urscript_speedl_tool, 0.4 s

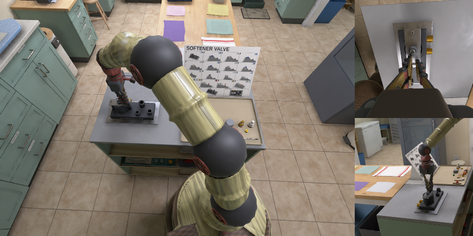R -276 738 554, 0 100 -1, 5 1 100, 8. Camera 861, 0 86 52, 100 -1 0

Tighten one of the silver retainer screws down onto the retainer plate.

speedl(in_tool([-0.004, 0.009, 0.000, -0.02, 0.00, 2.10]), a=5)
rq_move(240)
